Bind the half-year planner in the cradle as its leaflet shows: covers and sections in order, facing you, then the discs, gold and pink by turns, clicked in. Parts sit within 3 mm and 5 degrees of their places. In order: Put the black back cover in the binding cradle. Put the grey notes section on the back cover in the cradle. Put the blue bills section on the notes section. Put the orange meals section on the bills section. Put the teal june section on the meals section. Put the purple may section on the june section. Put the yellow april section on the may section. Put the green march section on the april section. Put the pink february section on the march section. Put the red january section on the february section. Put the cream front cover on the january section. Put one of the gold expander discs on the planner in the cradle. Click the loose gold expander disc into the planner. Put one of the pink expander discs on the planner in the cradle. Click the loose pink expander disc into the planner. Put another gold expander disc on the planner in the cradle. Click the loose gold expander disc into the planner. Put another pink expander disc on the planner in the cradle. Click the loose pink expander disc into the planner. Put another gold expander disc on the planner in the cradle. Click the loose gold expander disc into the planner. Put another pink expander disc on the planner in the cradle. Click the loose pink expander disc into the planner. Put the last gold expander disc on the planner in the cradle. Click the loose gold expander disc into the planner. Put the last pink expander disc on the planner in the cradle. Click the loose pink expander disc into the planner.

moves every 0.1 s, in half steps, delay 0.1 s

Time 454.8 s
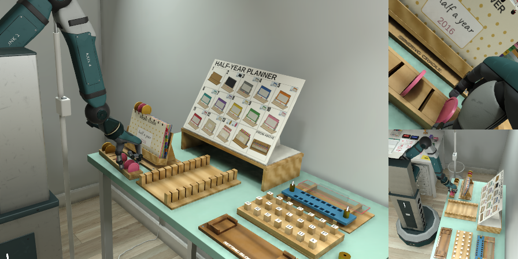C520 R450643545501600499581500559028t515517625i515576626m507544574e407506512

Rt500504499i500495499
Rt500510499i500493498m500500498
Rt500514498i501490497m500500497
R500496500m500500497
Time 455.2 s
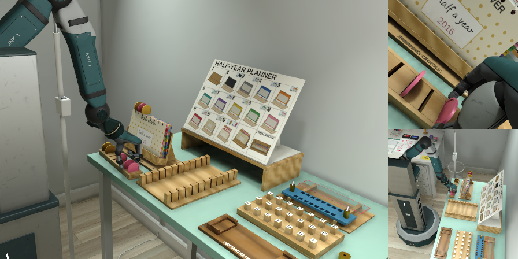C520 R450643545501600499581500559026t515517624i515572626m507544574e407506512

R500490500t501512498i502489498m500500497
R500484500m500500497
R500480500m500500497
R500472500
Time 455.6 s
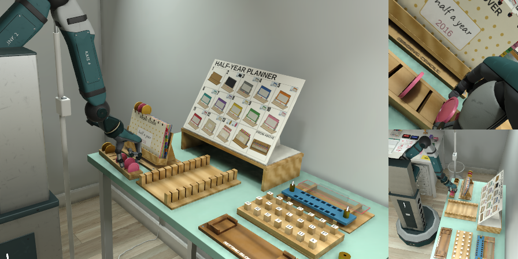C520 R450641545501600499581500559025t515518624i515572625m507544570e405505511

R500466500m500500497
R500462500
R500462500
R500476500m500500497
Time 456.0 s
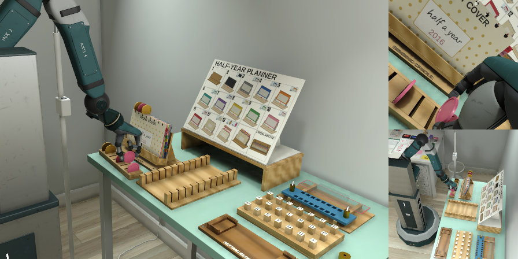C520 R450634545501600499581500559025t515519624i516572625m507544566e401500507

hold
hold
Rm500501499
R500494503500498500500
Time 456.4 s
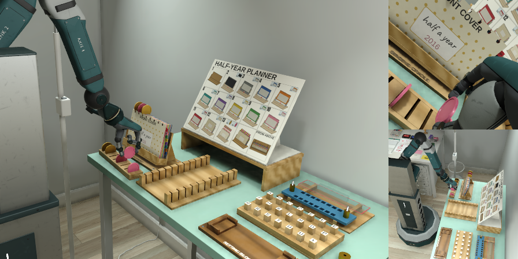C520 R450631545501600499581500559025t515519624i516572625m507544564e399498506

R505474515496498505500
R512450529494498510500
R517428541491496513500
R519416548491496516500
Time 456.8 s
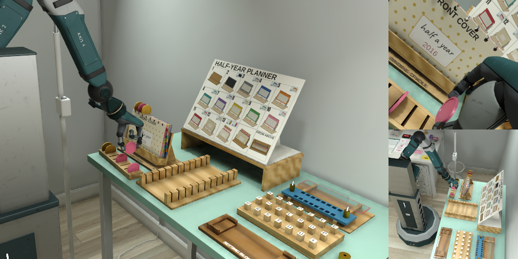C520 R451626548497600496580504560025t515519624i516572625m507545563e395496505

R518414553490496518500
R521416555488496519500
R524432566486496522500
R529452579483496525500
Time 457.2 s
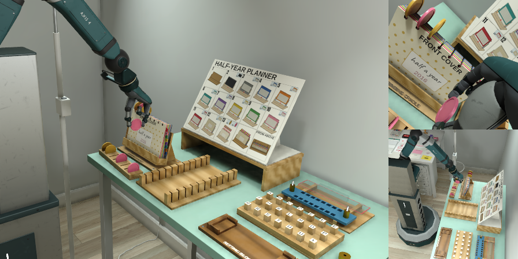C520 R455608559485598488577519561025t515519624i516572625m507545563e390493503

R533478587480496525500
R531496589479498527500
R530502590478498526500
R530506585479498524500
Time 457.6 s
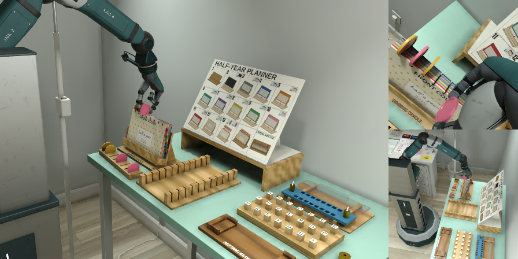C520 R461601576468591474570541559025t515519624i516572625m507545563e400504516

R518514556487500515500t502511499
R506518524495500506500
R499510504499500502500
hold
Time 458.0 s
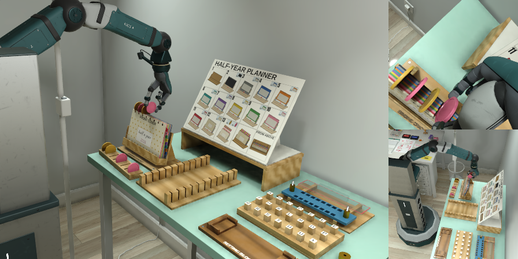C520 R464604588457583464563556554025t516518624i516572625m507545563e409521528

hold
hold
R500502497501498498500
R501506496501496498500
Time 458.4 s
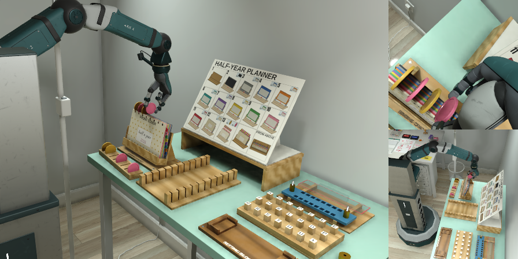C520 R464604588457583464563556554025t516518625i516572625m507545563e410522528

R500508497
R498506499
R498506499
R498506499
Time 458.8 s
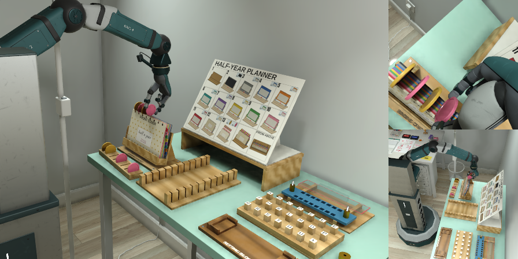C520 R464606587458583464562556555025t516518625i516572625m507545563e409521528

R498504499
R498502499
hold
hold
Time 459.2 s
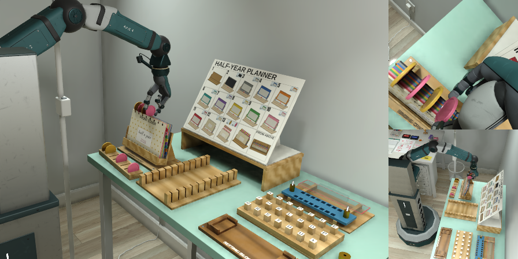C520 R464607587458583464562555555025t516518625i516572625m507545563e409521528

R500502500t500509499i500492499
R498506499t500503500i500497500
R498506499t500499500i500501500
Rt500497500i501503500
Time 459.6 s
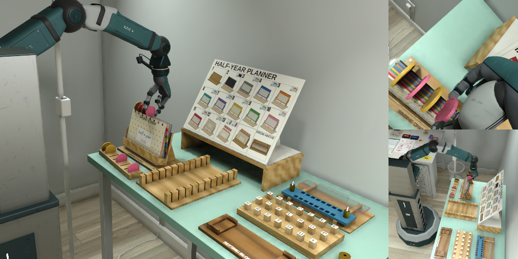C520 R464607587458583464562555555026t516518625i515573626m507545563e409521528

Rt500496500i500504500
R500500500501500498500i500503500
R498498499508500491500t500499500i500502500m500499503
R497496497517502483500m500499507
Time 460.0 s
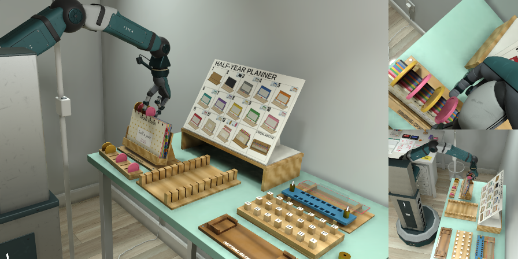C520 R464608587458583464563555555031t516515625i515577626m507545563e409521528

R495494496521504479500i500501500m500498507
R495494496523504477500t499501500m500500506
R495494496523502477500m500500505
R495494496521502479500
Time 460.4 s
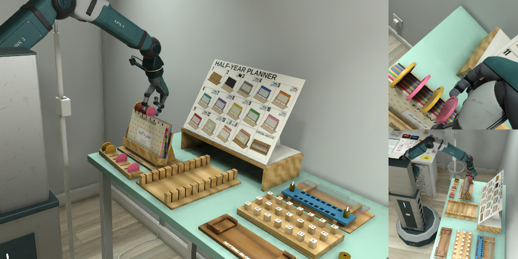C520 R464607587470593477570537560031t516515625i516578626m507543570e404511522

R497488497513502488500
R498484499t500506500i500494500
R500482500t500503500i500498500
R500480500t500508499i500493499m500500499
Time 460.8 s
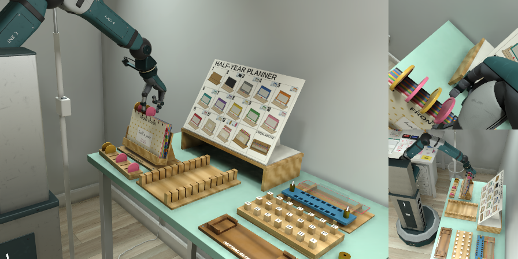C520 R463605587479597487574524563029t515516625i516577626m507543574e400505518

R500488500t500505500i500494500m500500501
R503498503
R505504504t500503500i500496500
R505504504
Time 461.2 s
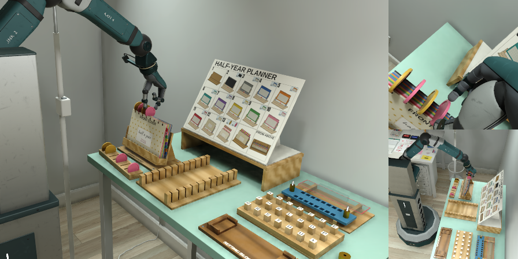C520 R464603587479597487574524563019t515523625i516570626m507543574e399504518

R502508501t500505499i500494499m500500498
R498512499i500495499m500500497
R497514497t500506499i500494499m500500497
R495518496m500500497
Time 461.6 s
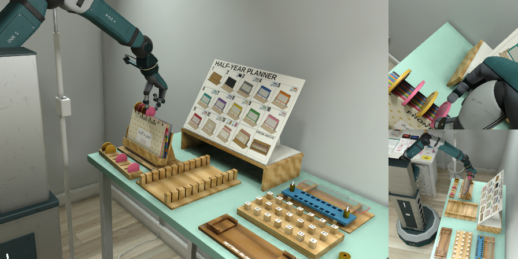C520 R464604587479597487574524563015t515525624i515567625m507543573e400505518

hold
Rm500500498
hold
hold
R498504499
